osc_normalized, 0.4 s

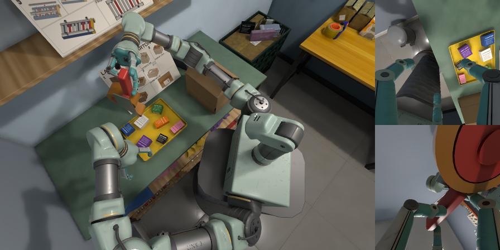R 511 -82 1343, -17 98 -6, -95 -18 -26, 83, tips 0 10 123, 39 38 147, -73 41 146. L 465 105 1122, 0 0 -100, 92 -39 0, 103, tips 0 60 147, 51 -30 147, -51 -30 147. Base. Camera 199 187 1782, 15 -38 -91, -97 -26 -5

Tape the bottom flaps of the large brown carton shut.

[-0.001, 0.005, 0.000, 0.000, 0.000, 0.000, 0.05, 0.000, 0.000, 0.000, 0.000, 0.000, 0.000, 0.000, 0.000, 0.000, -0.001, 0.004, 0.000, 0.000, 0.000, 0.000, -0.46, 0.000, 0.000, 0.000, 0.000, 0.000, 0.000, 0.000, 0.000, 0.000, -0.152, -0.158, -0.195]
